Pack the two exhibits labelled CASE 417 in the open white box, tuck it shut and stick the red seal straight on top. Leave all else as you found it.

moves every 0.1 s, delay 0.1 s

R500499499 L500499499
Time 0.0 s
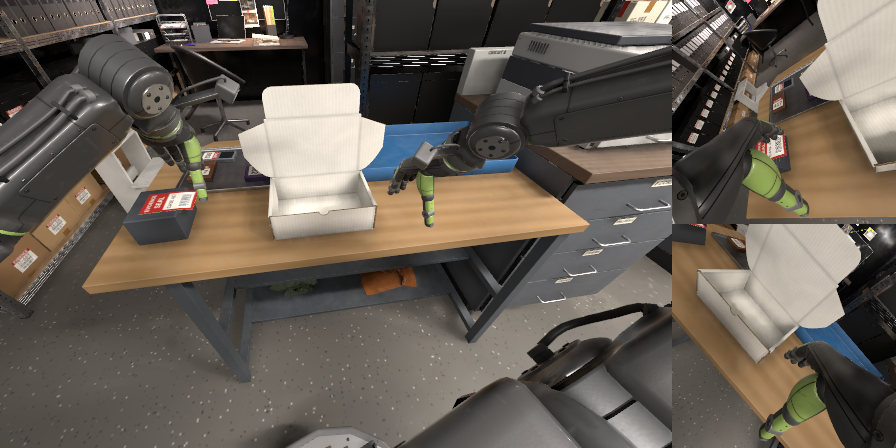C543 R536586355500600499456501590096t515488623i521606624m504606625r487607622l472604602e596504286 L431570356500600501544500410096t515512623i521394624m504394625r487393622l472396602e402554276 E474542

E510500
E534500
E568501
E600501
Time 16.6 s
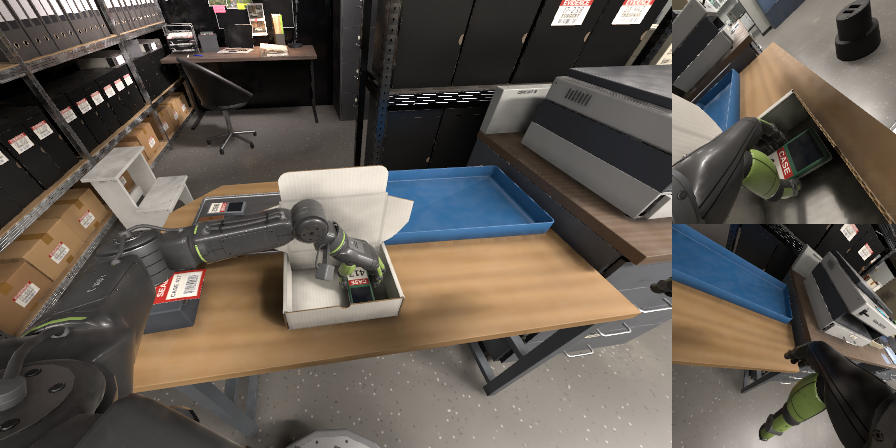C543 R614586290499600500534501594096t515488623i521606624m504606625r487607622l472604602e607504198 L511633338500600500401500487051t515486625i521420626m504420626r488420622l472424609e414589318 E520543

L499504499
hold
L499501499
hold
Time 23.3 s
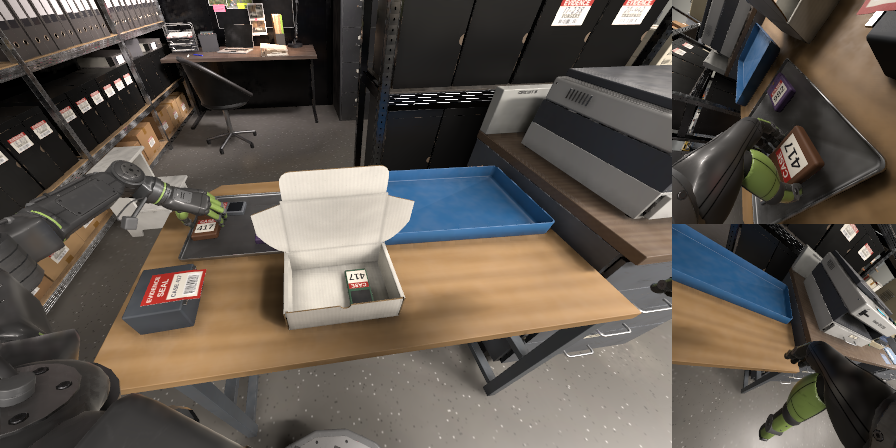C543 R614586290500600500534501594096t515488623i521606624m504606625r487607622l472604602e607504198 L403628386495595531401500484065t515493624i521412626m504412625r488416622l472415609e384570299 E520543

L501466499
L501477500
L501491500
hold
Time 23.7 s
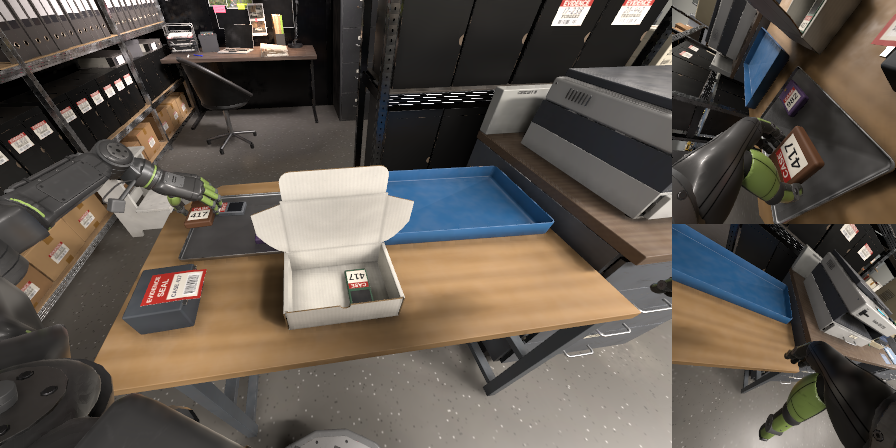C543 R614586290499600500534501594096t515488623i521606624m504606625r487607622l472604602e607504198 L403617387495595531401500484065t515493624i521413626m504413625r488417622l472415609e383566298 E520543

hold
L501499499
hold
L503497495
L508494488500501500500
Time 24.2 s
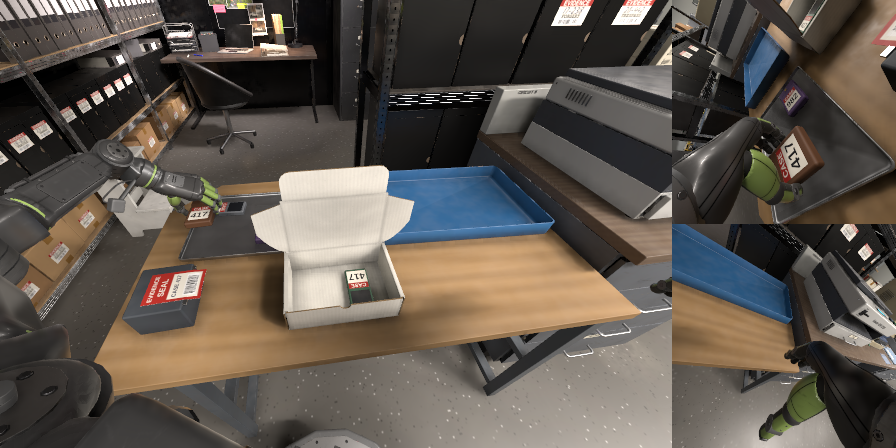C543 R614586290500600500534501594096t515488623i521606624m504606625r487607622l472604602e607504198 L403617386495595531401500484065t515492624i521413626m504413625r488417622l472415609e383566298 E520543

L515490477500503500500
L523486465500504500500
L528483458500505500500
L530482455500506500500
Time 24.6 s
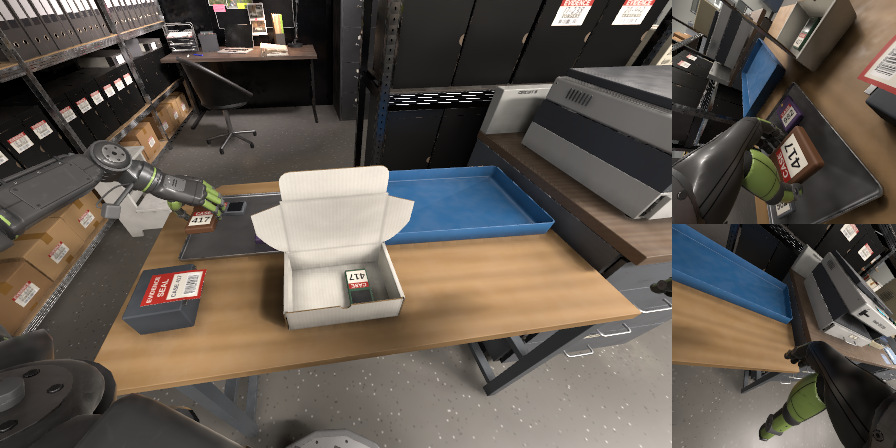C543 R614586290500600499534501594096t515488623i521606624m504606625r487607622l472604602e607504198 L411613375496595531401500488065t515492624i521413626m504413625r488417622l472415609e378561290 E520543

L530482456500506499500
L531483456500505499500
L531483456500505500500
L530483456500505500500t499484499
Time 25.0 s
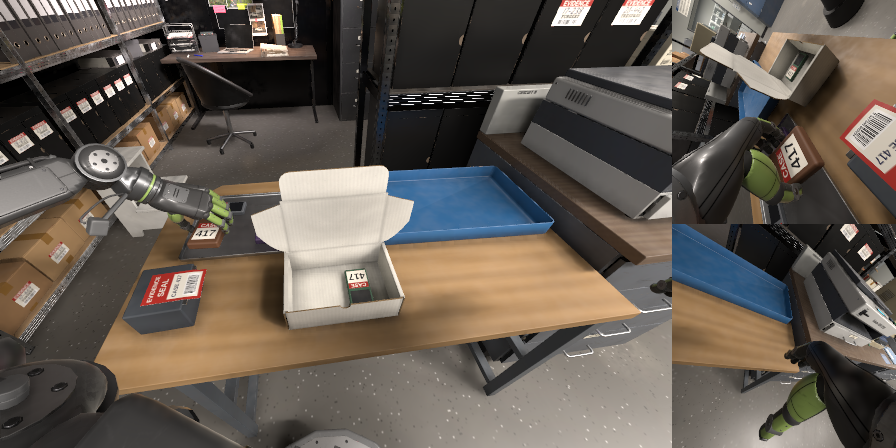C543 R614586290499600500534501594096t515488623i521606624m504606625r487607622l472604602e607504199 L424606356499595532400500497065t515492624i521413626m504413625r488417622l472415609e373552277 E520543

L530483457500506499500e496488477
L530482457499506499500e497493480
L531483459499505500500e498494484
L533486463500505500500
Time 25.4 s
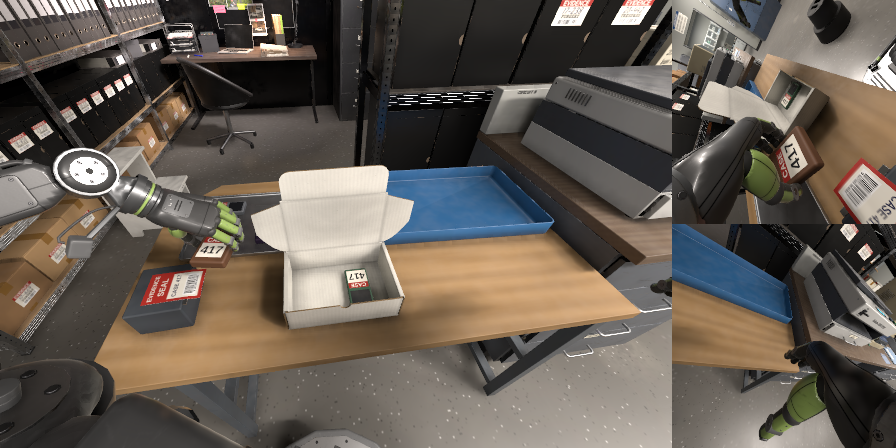C543 R614586290499600500534501594096t515488623i521606624m504606625r487607622l472604602e607504199 L437599337501595531400500505065t514492624i521413626m504413625r488417622l472415609e371546267 E520543

L538491473500505500500
L545497487499505500500
L551502497499506499500
L555504503499506499500
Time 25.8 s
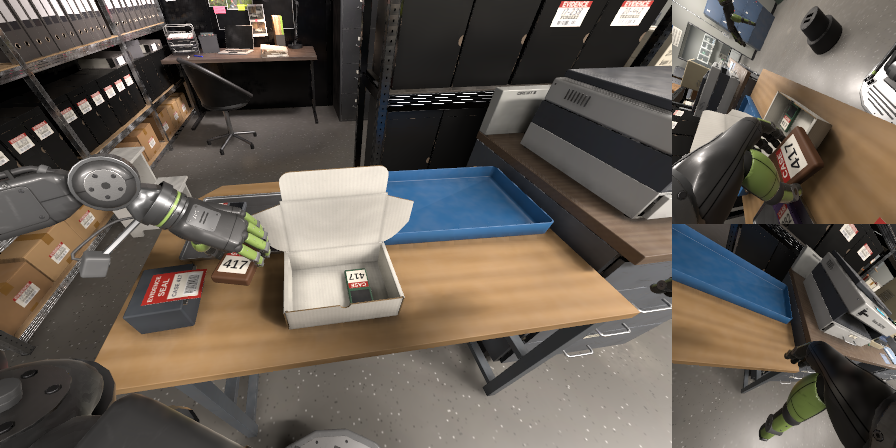C543 R614586290500600500534500594096t515488623i521606624m504606625r487607622l472604602e607504199 L455597328503595531401499512065t514492624i521413626m504413625r488417622l472415609e371548270 E520543

L555504505500505500500
L555504505500505500500
L555504504500505499500
L556505503500505499500t501484499
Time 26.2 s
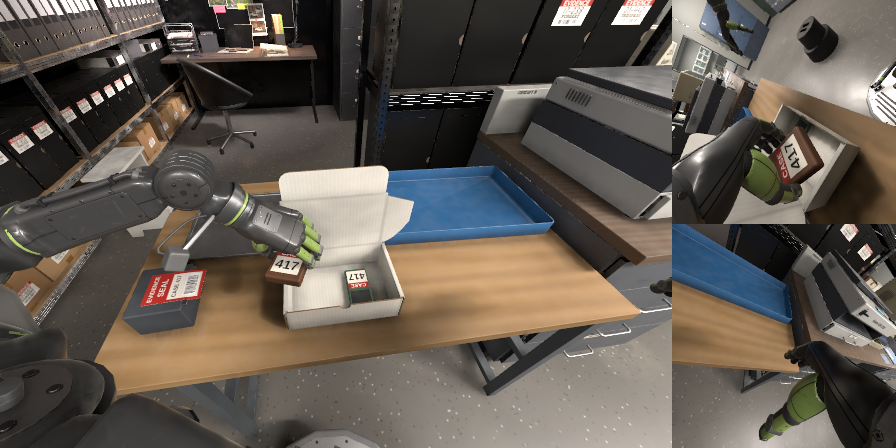C543 R614586290500600500534501594096t515488623i521606624m504606625r487607622l472604602e607504198 L478599329506595530402500520065t514492624i521413626m504413625r488417622l472415609e381565296 E520543

L555505503501506500500
L555504503501506500500
L555504503501505500500e553513534
L554504503500505499500
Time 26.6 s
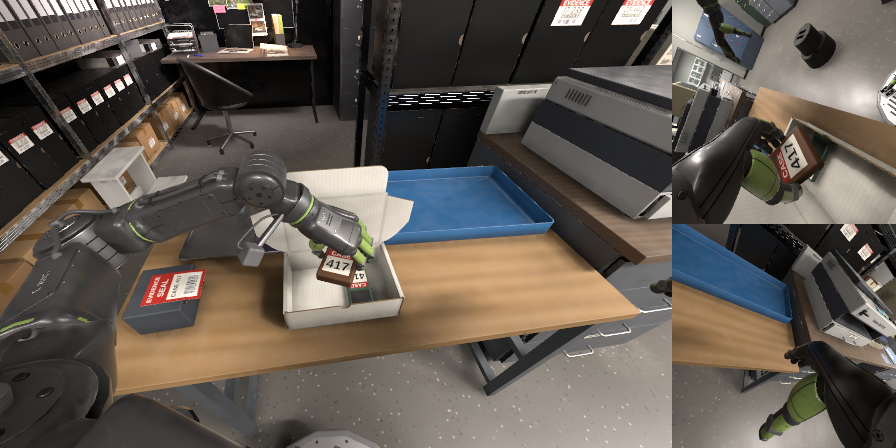C543 R614586290500600500534501594096t515488623i521606624m504606625r487607622l472604602e607504198 L502601331508595530404500528065t514492624i521413626m504413625r488417622l472415609e403577316 E520543

L545503502500505499500
L533502501500504499500
L519501501
hold
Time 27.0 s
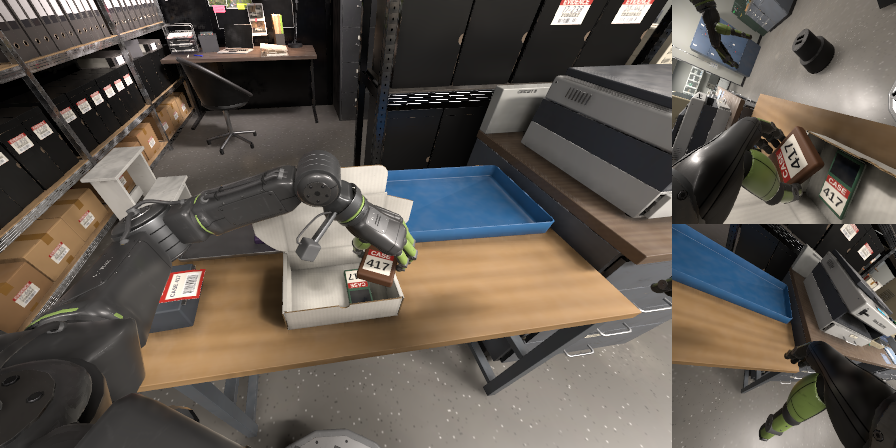C543 R614586290499600500534501594096t515488623i521606624m504606625r487607622l472604602e606504198 L519603332510595529406500533065t514492624i521413626m504413625r488417622l472415609e422580325 E520543

L500499499
hold
hold
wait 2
L497499500
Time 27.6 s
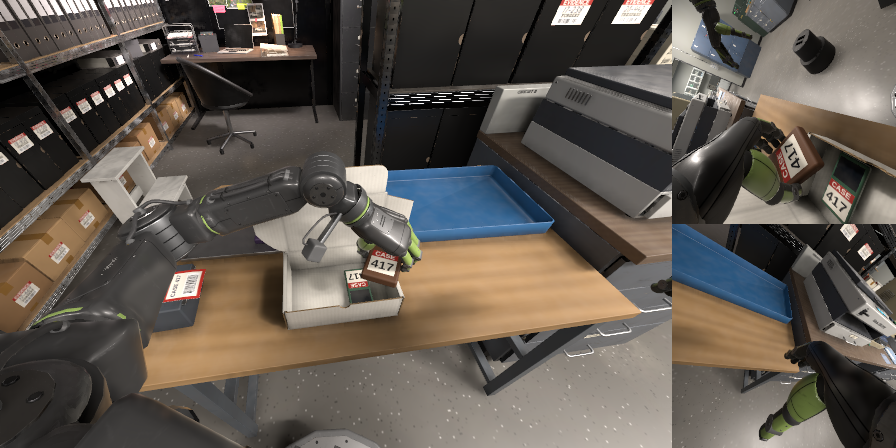C543 R614586290499600500534501594096t515488623i521606624m504606625r487607622l472604602e607504198 L521603332511595529406500534065t514492624i521413626m504413625r488417622l472415609e424580326 E520543

hold
hold
hold
Lt502484499m499508499 B499499504
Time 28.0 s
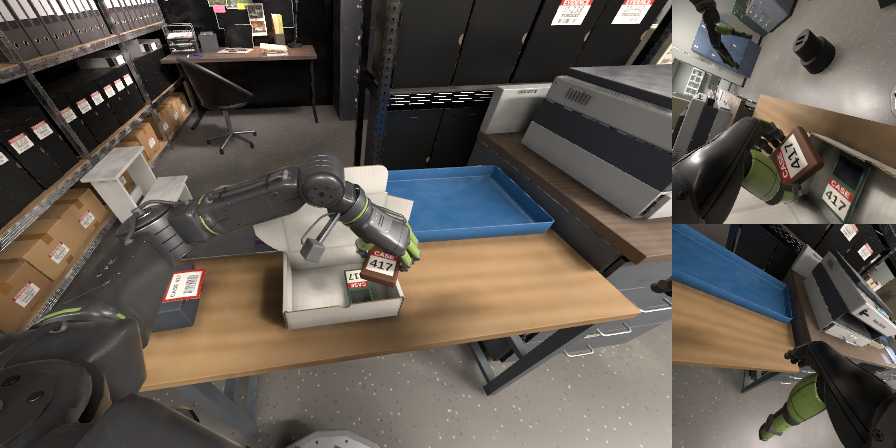C543 R614586290499600500534501594096t515488623i521606624m504606625r487607622l472604602e607504198 L521603333511595529406501534065t514492624i521413626m504413625r488417622l472415609e423580325 E520543

B497495514
B494490529
B492484544
L500498498501500501500 B489480556
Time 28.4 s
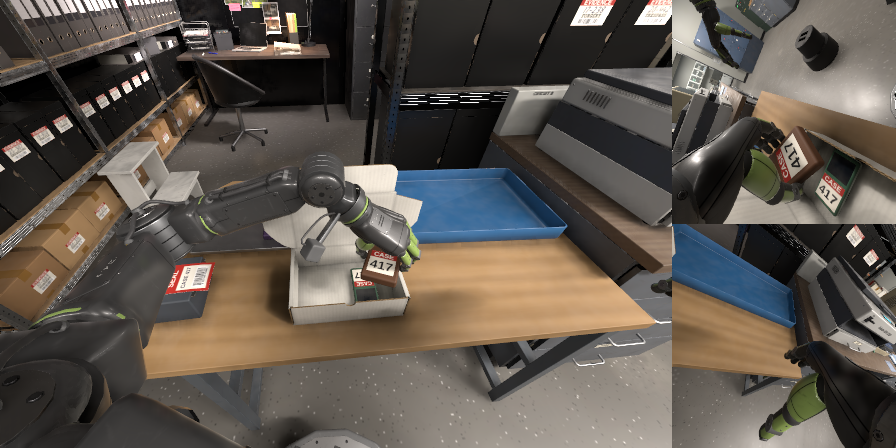C543 R614586290499600499534501594096t515488623i521606624m504606625r487607622l472604602e606504196 L521603332511595529406501534064t516492625i521413626m503413625r488417622l472415609e425580327 E520543

L501498499 B488476565
B487475570
Lt499484499m501507499 B487474572
B487475570
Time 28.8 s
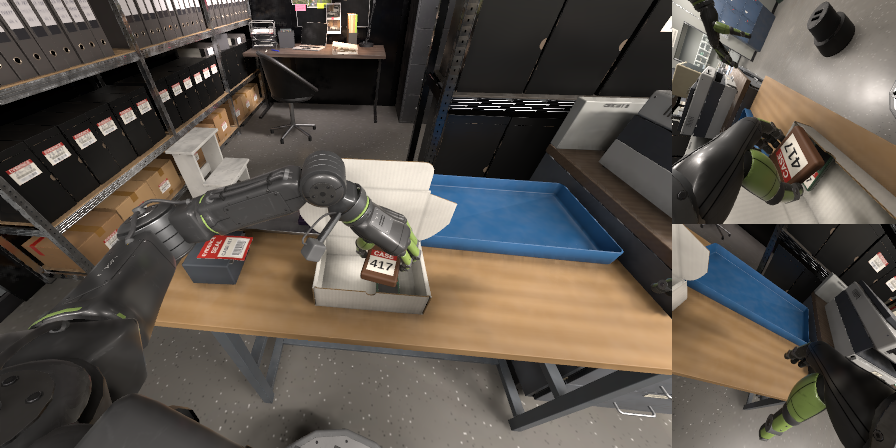C543 R614586290499600500534501594096t515488623i521606624m504606625r487607622l472604602e605504197 L521603333510595530406499534064t516492625i521413626m503413625r488417622l472415609e425580329 E520543

B488477564
B489480555
B492484544
B494489530
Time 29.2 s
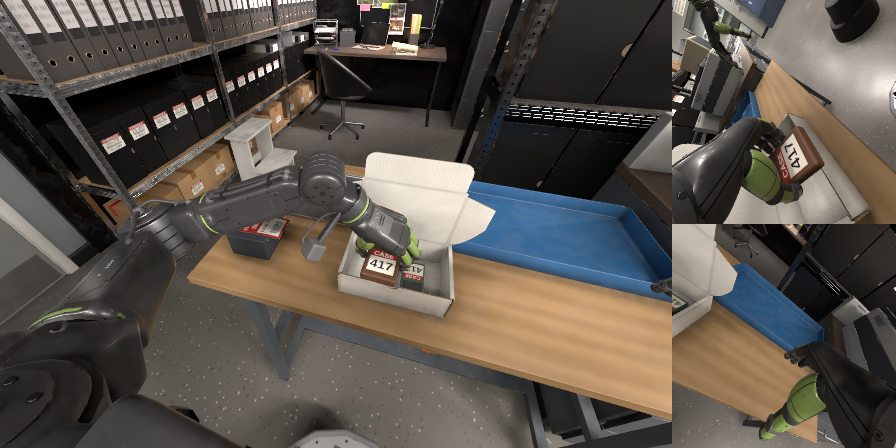C543 R614586290499600500534501594096t515488623i521606624m504606625r487607622l472604602e605504198 L521603333510595530406499534064t515492624i521413626m504413625r488417622l472415609e424580328 E520543

B497495515
hold
hold
hold
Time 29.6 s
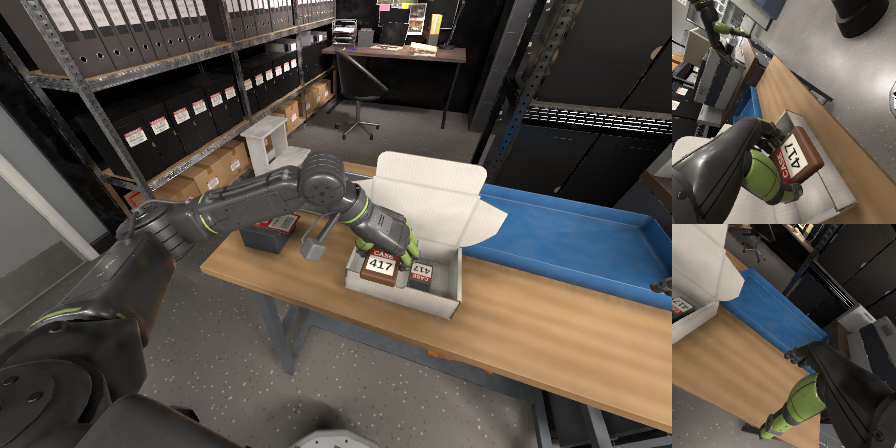C543 R614586290499600500534501594096t515488623i521606624m504606625r487607622l472604602e606504199 L520603333510595530406500534064t515492624i521413626m504413625r488417622l472415609e423580326 E520543

hold
hold
hold
hold
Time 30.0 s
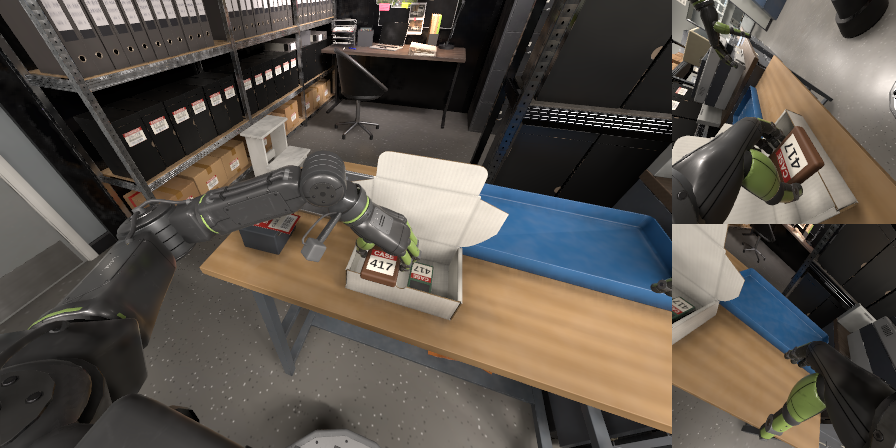C543 R614586290499600500534501594096t515488623i521606624m504606625r487607622l472604602e606504198 L521603333510595530406499534064t515492624i521413626m504413625r488417622l472415609e423580326 E520543

hold
L500496503
L502495509
L505502520
L507513531
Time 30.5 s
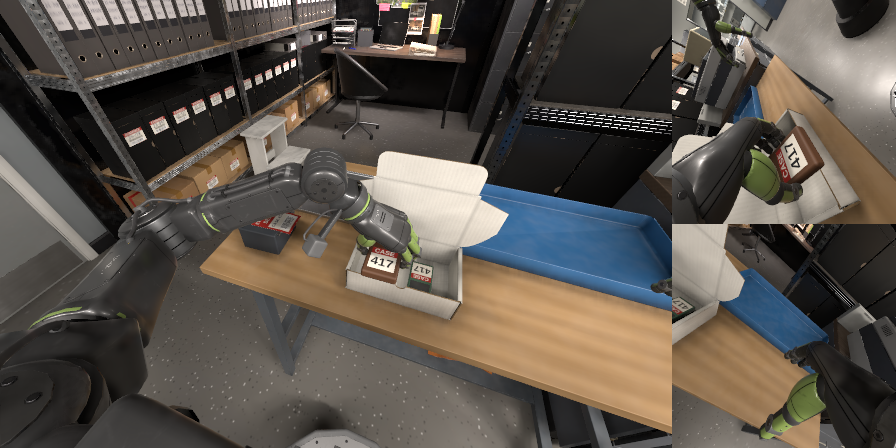C543 R614586290499600500534501594096t515488623i521606624m504606625r487607622l472604602e607504198 L521602335510595530406499534064t515492624i521413626m504413625r488417622l472415609e425579326 E520543

L509521535
L509526534
L505532524500500499500
L502535512
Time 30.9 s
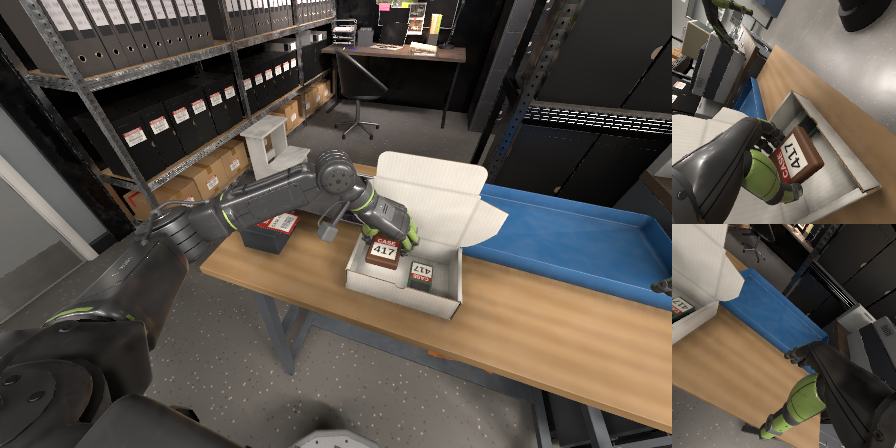C543 R614586290499600500534501594096t515488623i521606624m504606625r487607622l472604602e607504198 L525609347510595529406499534064t515492624i521413626m504413625r488417622l472415609e429583326 E520543

L500537503
L499535500
L499529499
L499522499
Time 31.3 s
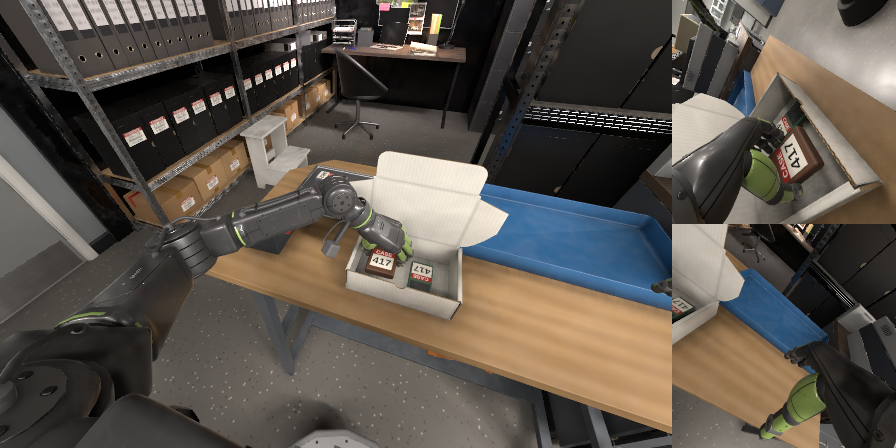C543 R614586290499600500534501594096t515488623i521606624m504606625r487607622l472604602e606504198 L526627352510595529406500534064t515492624i521413626m504413625r488417622l472415609e430590324 E520543

L499514499
L499508499
L499502499
hold
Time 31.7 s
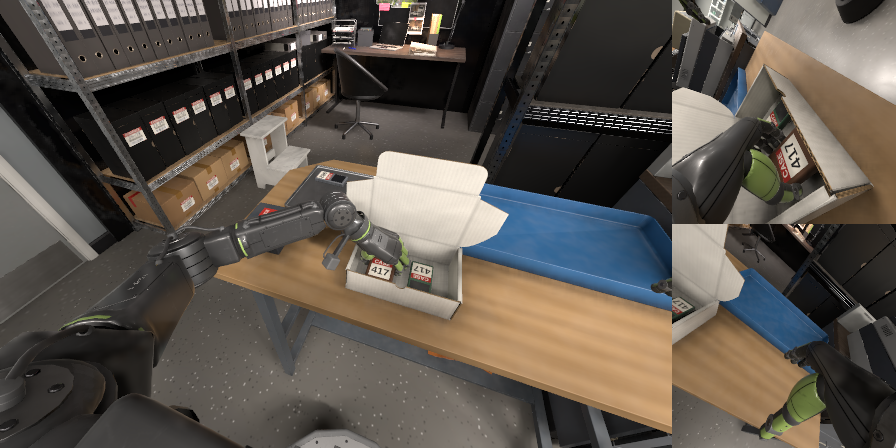C543 R614586290499600500534501594096t515488623i521606624m504606625r487607622l472604602e606504198 L526634352511595529406500534064t515492624i521413626m504413625r488417622l472415609e430593322 E520543

L499500500
hold
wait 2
R501499499
R502499499501499500500e507510493
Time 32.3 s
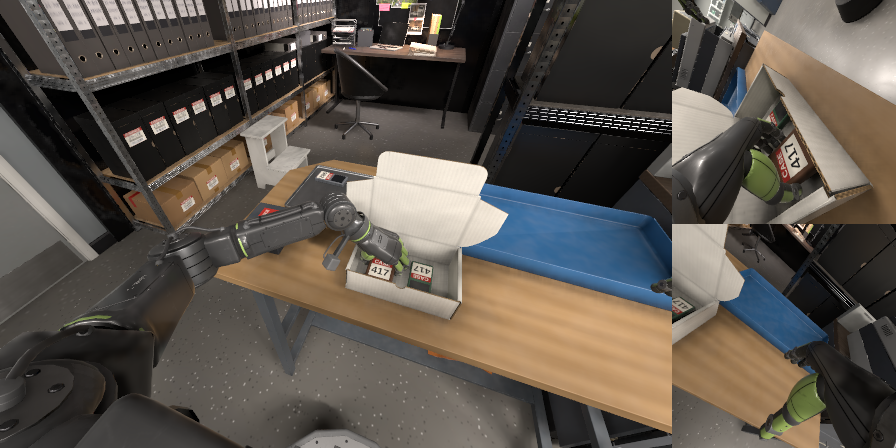C543 R614586290499600500534501594096t515488623i521606624m504606625r487607622l472604602e607504198 L526634352510595529406500534064t514492624i521413626m504413625r488417622l472415609e430593322 E520543

R504500498502499500500e512517489
R506501498503499500500e513522487
R506502499503498500500e515526487
R505503500503497501500e517532487
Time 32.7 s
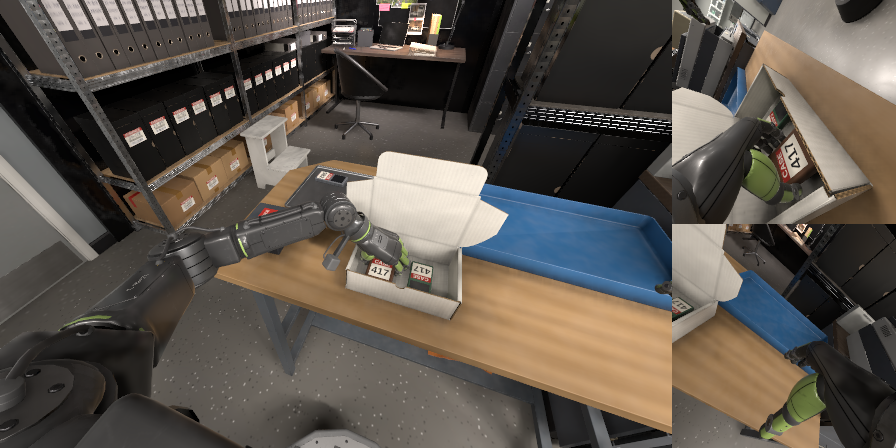C543 R616586290499600502533498594096t515488623i521606624m504606625r487607622l472604602e611510194 L526634352510595529406500534064t514492624i521413626m504413625r488417622l472415609e430593322 E520543

R505504501503497501500e518537488
R504506503504497500500e518542490
R502507506504496500500e518545494
R500508509504495500500e517548499
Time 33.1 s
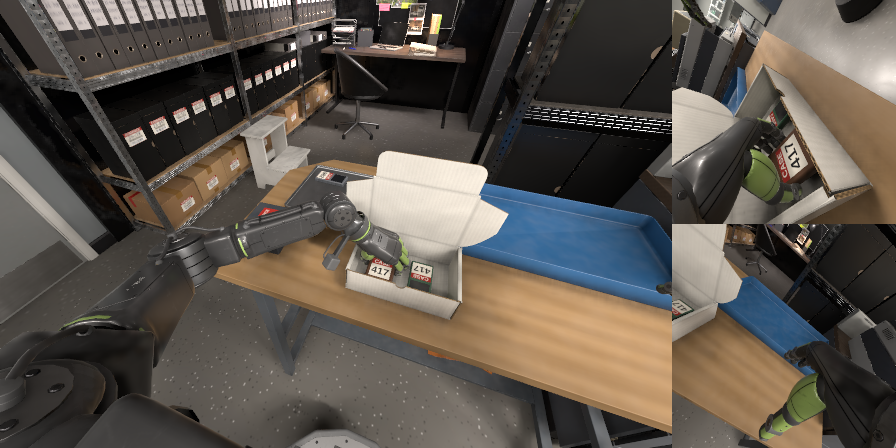C543 R619588291498600507529494596096t515488623i521606624m504606625r487607622l472604602e618526189 L526634352510595529406500534064t514492624i521413626m504413625r488417622l472415609e430593322 E520543

R497509512504494500500e516553504
R493508516504493500500e514553509
R490508519504493499500e511553516
R487507521504493499500e509552521
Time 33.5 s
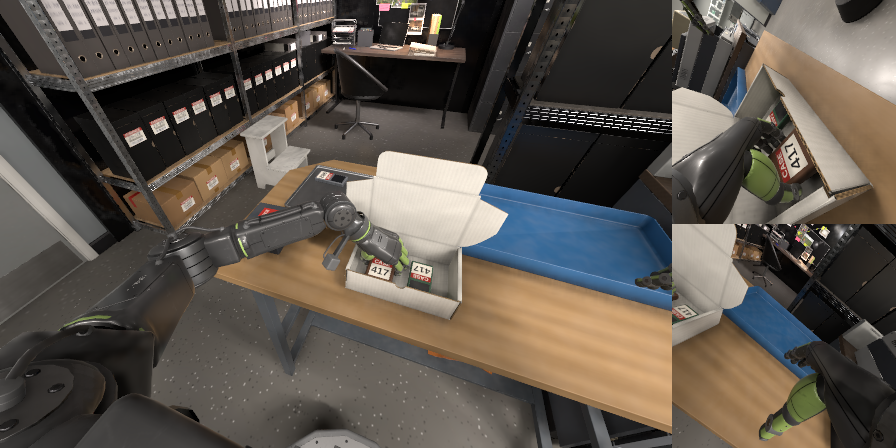C543 R618593296496599513520488597096t515488623i521606624m504606625r487607622l472604602e625548191 L526634352510595529406500534064t514492624i521413626m504413625r488417622l472415609e430593322 E520543

R484505523504492499500e505549526
R481501526505492498500e503541528
R479500525504492498500e500538531
R478498523504493498500e498532530
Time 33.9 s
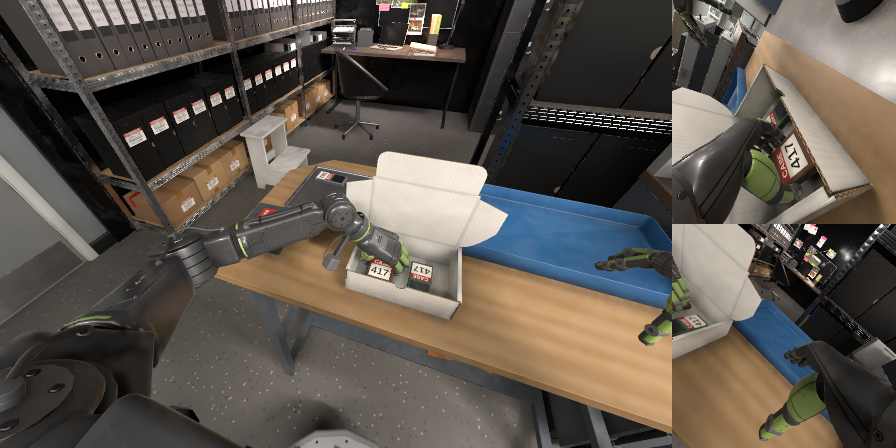C543 R611595307496598519509482598096t515488623i521606624m504606625r487607622l472604602e628569201 L526634352510595529406500534064t514492624i521413626m504413625r488417622l472415609e430593322 E520543

R479496522504493498500e496527530
R480496519503493497500e495522529
R481495516502494497500e495517526
R484495513502496498500e495513522
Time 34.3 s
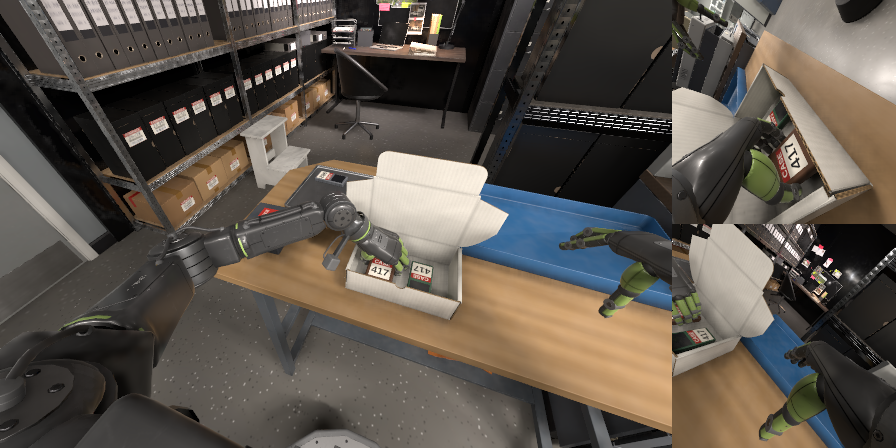C543 R603595316497597523497477597096t515488623i521606624m504606625r487607622l472604602e626582214 L526634352510595529406500534064t514492624i521413626m504413625r488417622l472415609e430593322 E520543

R488495510502497499500
R492496506
R495497502501499500500
R498499500
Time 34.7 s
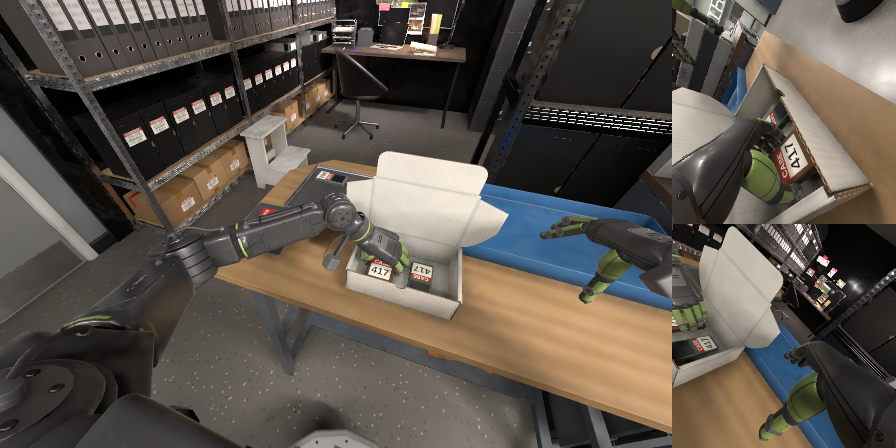C543 R598593321498597525492475596096t515488623i521606624m504606625r487607622l472604602e625585222 L526634352510595529406500534064t514492624i521413626m504413625r488417622l472415609e430593322 E520543

hold
hold
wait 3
R498498499
R498497499
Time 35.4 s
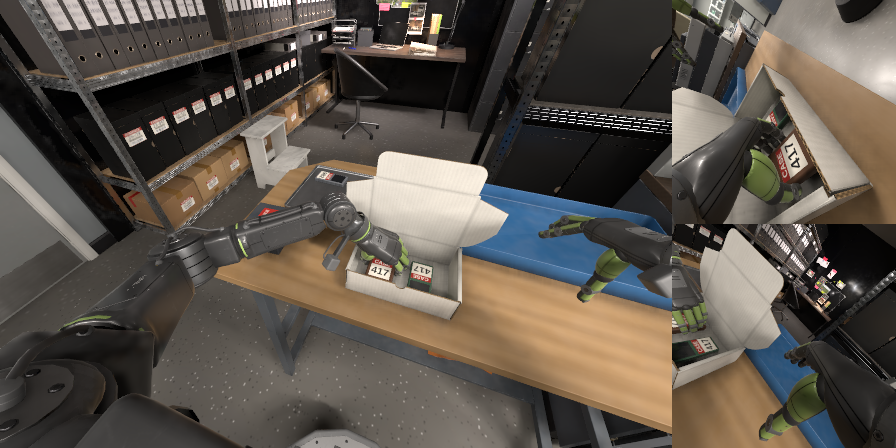C543 R598593321497597526492474596096t515488623i521606624m504606625r487607622l472604602e625586221 L526634352510595529406500534064t514492624i521413626m504413625r488417622l472415609e430593322 E520543

hold
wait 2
Lt501492500i499504500m500504500
L499497500t500499500i500500501m500501500
L499492500t500502500i500498500m500498500r500498500l500498500
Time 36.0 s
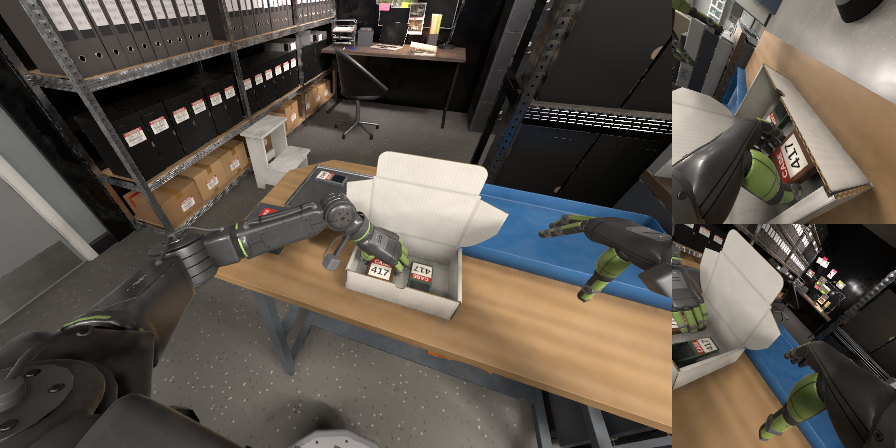C543 R597593321497597526492474596096t515488623i521606624m504606625r487607622l472604602e625586222 L526634352510595529406500534065t514493624i521412626m504412626r488417622l472415609e430593322 E520543

L499483500t500504500i500496500m500496500r500495500l500495500
L499470499t500509500i500491500m500491500r500486500l500489497
L499460499t500509500i500492500e500481509
L500456499500498498500t501505500i500497500m500496500
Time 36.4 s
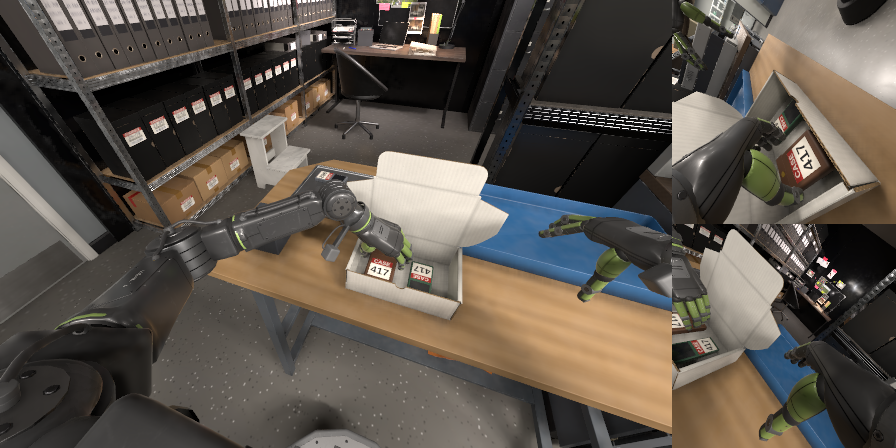C543 R597593321497597526492474596096t515488623i521606624m504606625r487607622l472604602e625585221 L526627352511595529406500534076t514498624i521406626m504407626r488410622l472409608e430590323 E520543

L500458499499495496500l501499500
L500464500499492492500
L500472500499489489500i500500499l500499500
L501478499500487487500i500500499
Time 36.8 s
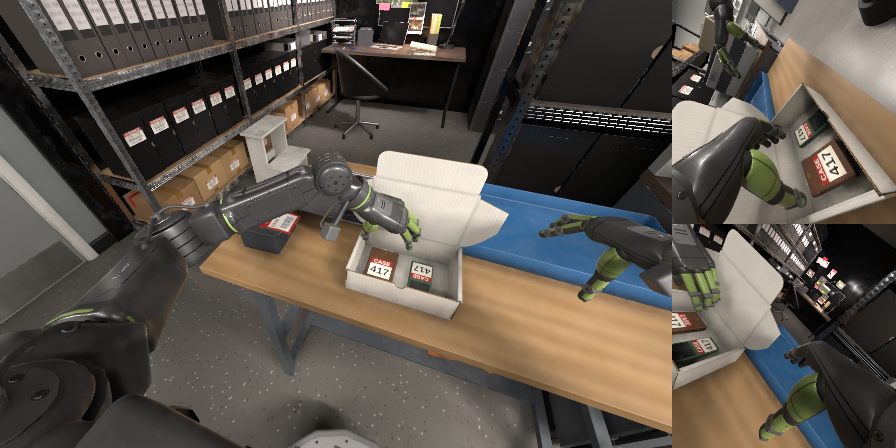C543 R597592321497597526492474596096t515488623i521606624m504606625r487607622l472604602e625585222 L526608352516594530404509525085t515503624i521404626m504403626r488403622l473404607e428584326 E520543

L501479499500486486500
L501479499499486486500
L502478499499487486500
L502479499500487487500
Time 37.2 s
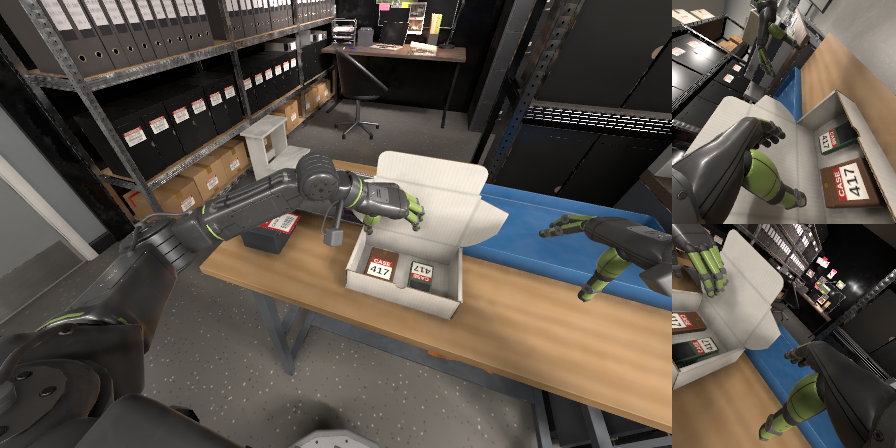C543 R597592321497597526492474596096t515488623i521606624m504606625r487607622l472604602e625585222 L528599352529590533404529505085t515503624i521404625m504403626r488403622l472403606e423586323 E520543

L502479499500486487500
L502479499499486486500
L502479499499487486500
L502479499500487487500
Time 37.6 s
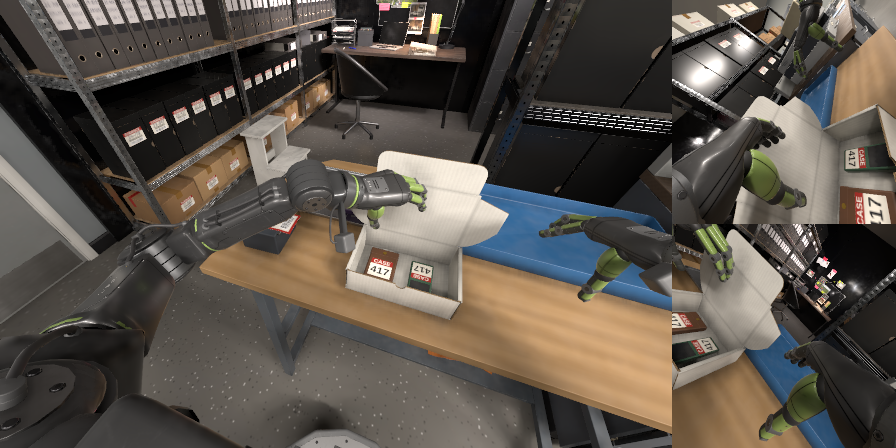C543 R597592321497597526492474596096t515488623i521606624m504606625r487607622l472604602e625585222 L529590352539583539413547486085t515503624i521403625m504403626r488403622l472403606e421590321 E520543

L502479498500486487500
L502479498499486486500
L502479499499486486500
L504480499500486487500
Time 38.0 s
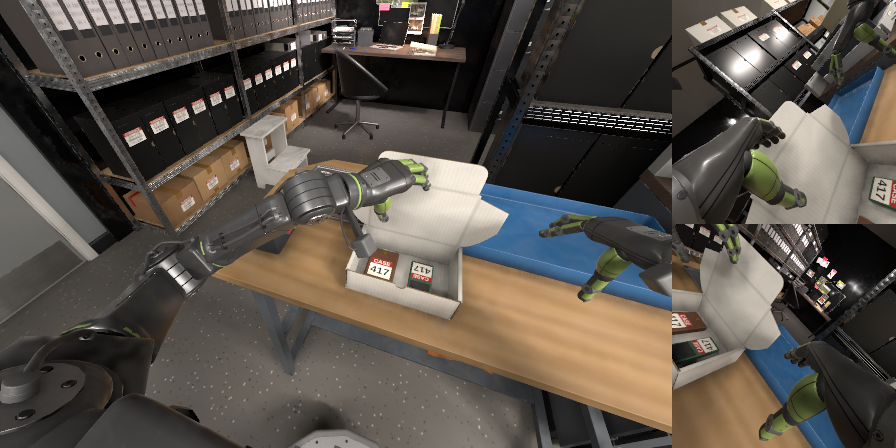C543 R597592321497597526492474596096t515488623i521606624m504606625r487607622l472604602e625585222 L531582352546576546427562471085t515503624i521403625m504403626r488403622l472403606e425597318 E520543

L507481499500486487500
L511483499500487487500
L513485502500488488500
L514489512500490490500
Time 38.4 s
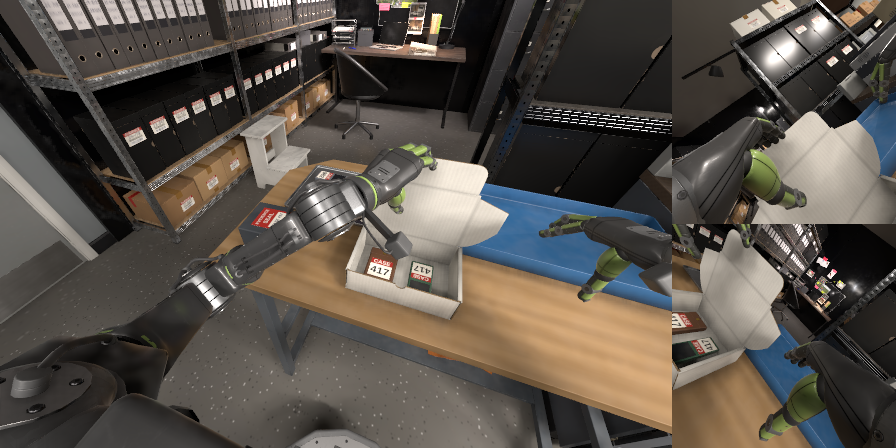C543 R597592321497597526492474596096t515488623i521606624m504606625r487607622l472604602e625585222 L535573352550566556450575457085t515503624i521403625m504403626r488403622l472403606e437606315 E520543

L514493523500493493500
L512497526
L508499522
L503499512
